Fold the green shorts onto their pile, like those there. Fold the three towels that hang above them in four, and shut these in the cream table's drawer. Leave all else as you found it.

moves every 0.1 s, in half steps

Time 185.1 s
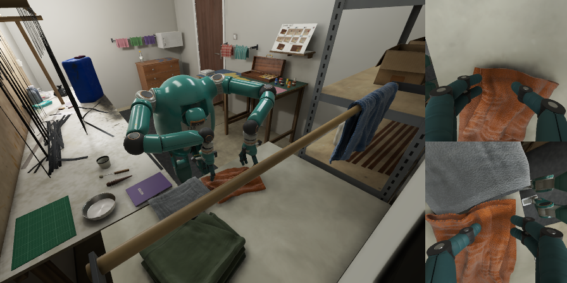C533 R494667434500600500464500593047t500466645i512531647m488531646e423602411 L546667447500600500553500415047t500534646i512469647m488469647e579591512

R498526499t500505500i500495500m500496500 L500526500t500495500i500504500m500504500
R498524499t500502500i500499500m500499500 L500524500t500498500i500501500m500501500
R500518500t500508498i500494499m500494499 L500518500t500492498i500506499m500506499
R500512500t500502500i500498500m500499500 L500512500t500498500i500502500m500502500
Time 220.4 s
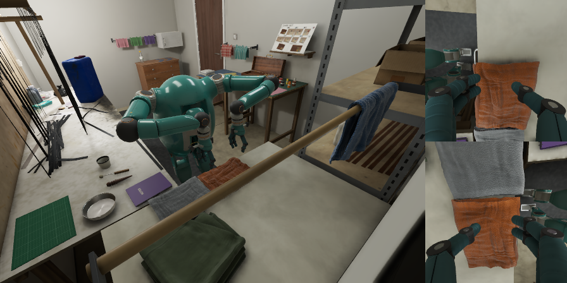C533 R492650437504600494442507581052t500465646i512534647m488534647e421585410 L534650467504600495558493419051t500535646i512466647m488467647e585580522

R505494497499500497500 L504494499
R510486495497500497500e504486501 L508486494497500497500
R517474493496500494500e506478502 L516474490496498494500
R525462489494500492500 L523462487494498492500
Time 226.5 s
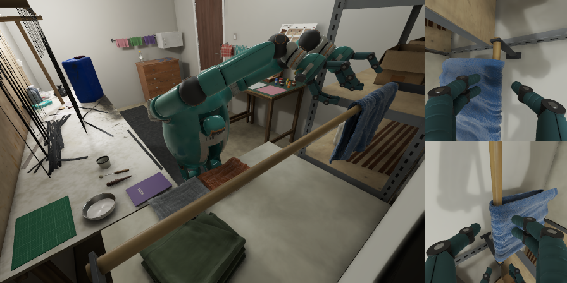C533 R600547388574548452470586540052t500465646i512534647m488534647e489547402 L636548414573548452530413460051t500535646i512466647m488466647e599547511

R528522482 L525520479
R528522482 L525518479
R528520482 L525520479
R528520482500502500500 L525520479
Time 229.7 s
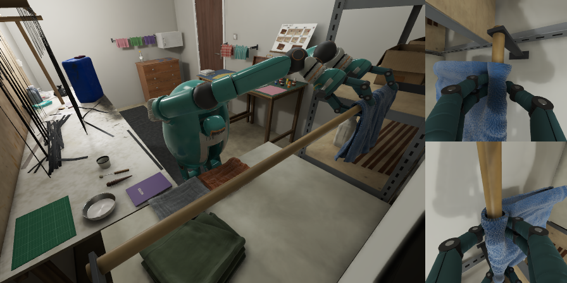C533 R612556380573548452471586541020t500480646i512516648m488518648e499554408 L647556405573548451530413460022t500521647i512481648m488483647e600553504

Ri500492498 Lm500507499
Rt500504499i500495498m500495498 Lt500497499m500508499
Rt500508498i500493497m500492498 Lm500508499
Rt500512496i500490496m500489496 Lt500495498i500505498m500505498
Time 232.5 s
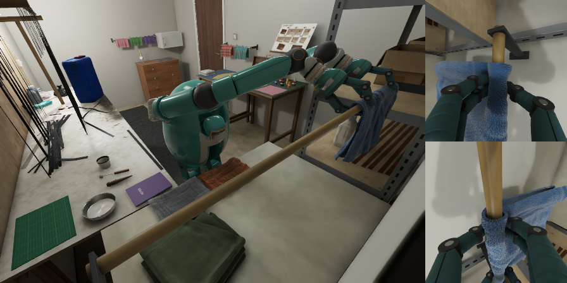C533 R613556380573548452470586541018t500481645i512514648m488517648e499554408 L647556405573548452530413460020t500520646i512482647m488486648e600553504

L495496502
R496496503
R496496505
R494496504 L494496504
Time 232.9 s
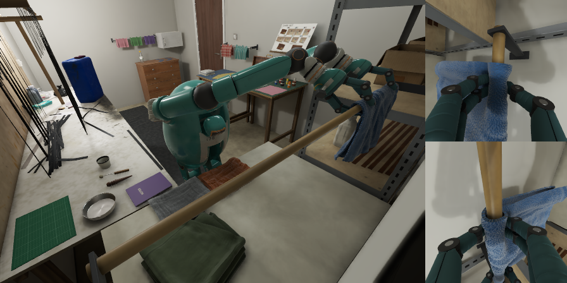C533 R613556380573548452470586541018t500480645i512514648m488517648e499554408 L647556405573548452530414460020t500520646i512482647m488486648e600553504

R493494506 L492494503
L491494505
R490492507
R489492508 L489492506
R489492508 L488492507
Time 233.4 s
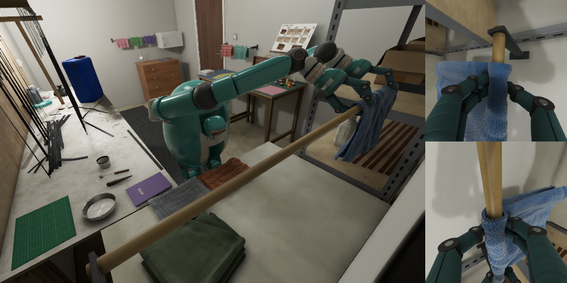C533 R612556380573548452470586541018t500480646i512514648m488517648e498553408 L647556405573548452530414460020t500520646i512482647m488486648e600552504

R487490509 L486490507
R486490511 L485490508
R486488511 L484488510
R483488512 L482488509
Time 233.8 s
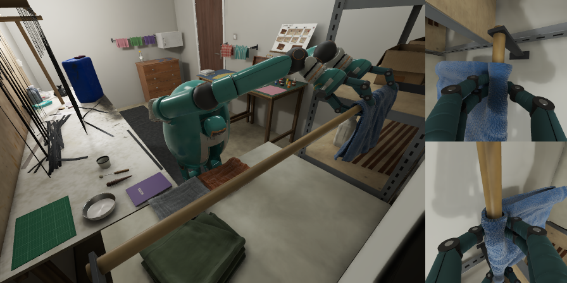C533 R612556380573548452470586541018t500480646i512514648m488517648e498553407 L647556405573548452530414459020t500521646i512482647m488486648e600552505

R482486514 L481488511
R482486514 L481488511m500512495
R482486514 L481486511
R482484516 L481486511
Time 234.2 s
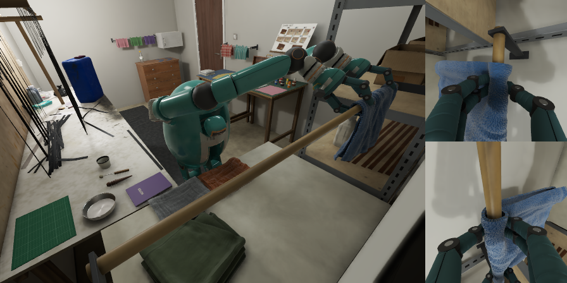C533 R612556380573548452470586541020t500479646i512515648m488518648e497553407 L646556405573548452530414459021t500521646i512482647m488484649e600552505

R482484516 L481488511
R482484516 L484490510
R484486515 L488492507
R489488510 L491494505
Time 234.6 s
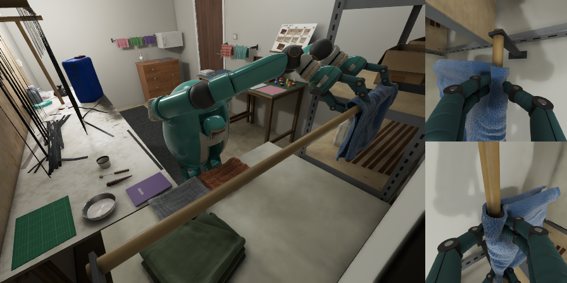C533 R609554383573548452470586541018t500481645i512517649m488515647e496552406 L643554407573547451529413460013t500515644i512488645m488483649e599551506

R495494502 L496498500
R500498496 L501502498t500496499i500503499m500512496
R497498496t500504499m500496499 L498500499
R495496497 L497496501m500509497
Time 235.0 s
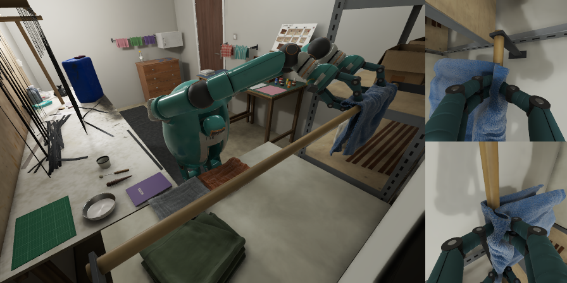C533 R608554384573548452470586541005t500489643i512512647m488509645e495551405 L642553408573548451530414459003t500511643i512491645m488490646e600551507

R495494497 L496496500t500496499i500504499
Rt500505499i500490497 L497496501
Lm500508497
Ri500490497m500496498 Lt500495498i500505498
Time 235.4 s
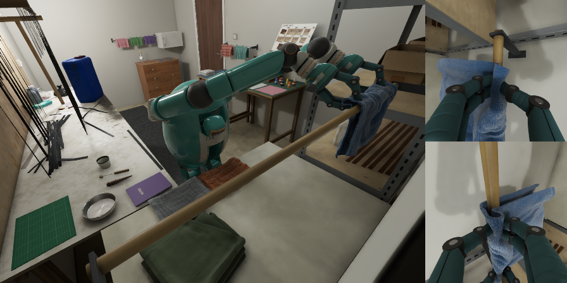C533 R607553384573548452470586541003t500489643i512510647m488509645e495551405 L642553408573548451529413459003t500511643i512490645m488492646e600551507

Rt500505498m500495498 Lm500508497
Rt500506498
Ri500490496
hold
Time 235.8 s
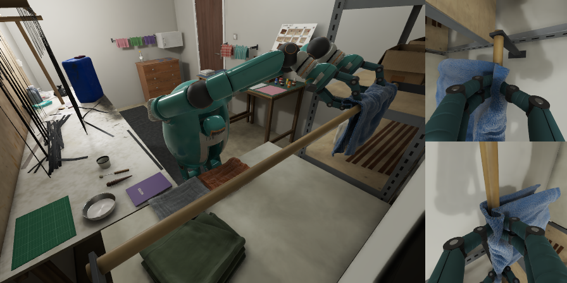C533 R607553384573548452470586541003t500490644i512510647m488509645e495551405 L642553408573548451530413459003t500511643i512491645m488492646e600551507

Ri500489496m500494498
L501496498
hold
hold
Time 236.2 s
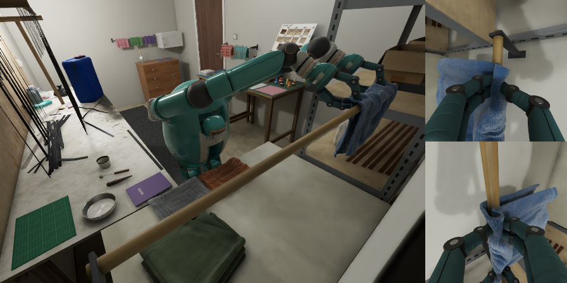C533 R607553384573548452470586541002t500490644i512510647m488508646e495551405 L642553408573548451530414459003t500511643i512491645m488492646e600551507

hold
hold
hold
hold
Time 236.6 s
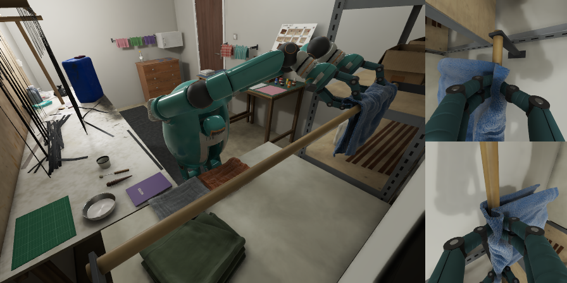C533 R607553384573548452470586541002t500490644i512510647m488508646e495551405 L642552408573548451530413459003t500511643i512491645m488492646e600551507

hold
hold
hold
hold
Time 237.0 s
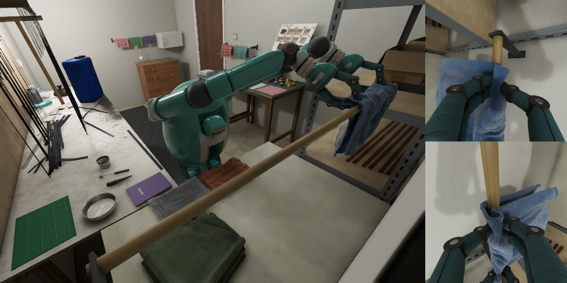C533 R607553384573548452470586541002t500490644i512510647m488508646e494551405 L642552408573548451529413459003t500511643i512491645m488492646e600551507

hold
hold
hold
hold
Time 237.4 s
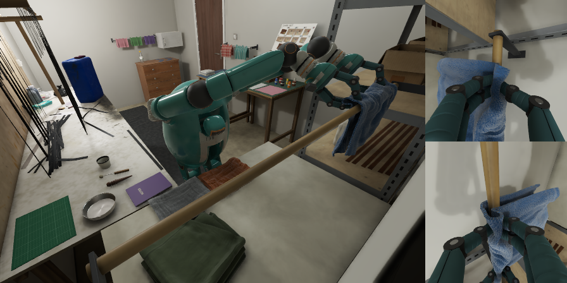C533 R607553384573548452470586541002t500490644i512510647m488508646e494551405 L642552408573548451529413459003t500511643i512491645m488492646e600550507

hold
hold
hold
R499496497t500509496i500487495m500492497 L499498502t500492497i500507498m500510496
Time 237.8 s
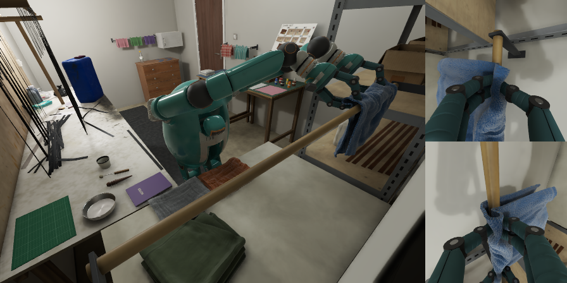C533 R607553384573548452470586541002t500490644i512510647m488508646e494551405 L642552408573548451529413460003t500511643i512491645m488492646e600550507

R496492500502500501500t500516492i500482492m500486494 L495494506502500501500t500485493i500513495m500516493
R489486506503502504500t500519490i500480490m500484492 L489486510505500504500t500482491i500515493m500518491
R481482511505502504500i500481491m500484492 L484480515506502505500i500515493m500518491
R479478517506502505500 L481478517506502505500t500482490
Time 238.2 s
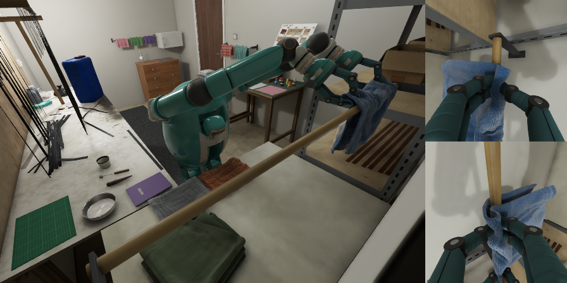C533 R605550385572551452469585543000t500490643i512507646m488507645e494549405 L640550410572551452531415457000t500510643i512492645m488493646e599549508

R478476518506502507500 L479478521506502507500
R480476519506502507500 L480476519506502507500
R479478517506502505500 L482478520506502505500t500482491
R479478517506502505500 L483480518506500505500
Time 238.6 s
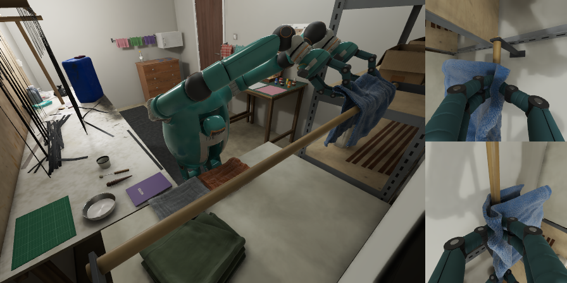C533 R600545389569556454466581547000t500490643i512507646m488507645e493545407 L635545415569556454534419453000t500510643i512492645m488493646e598546509

R479480517505500504500 L483478517505500504500
R485484513503500504500 L485484513503502504500
R490490507503502504500 L491490509503502504500
hold
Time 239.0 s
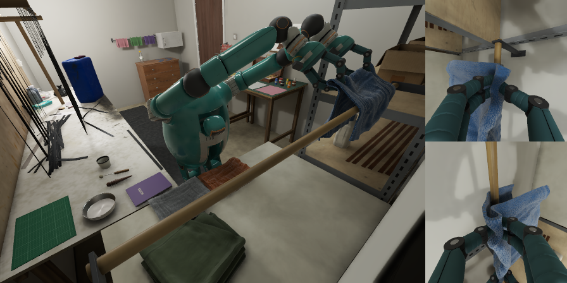C533 R597542392567559455464579550000t500491643i512507646m488507645e492542409 L632542417567559455536421450000t500510643i512492645m488493646e597543510

hold
L500500500
hold
hold
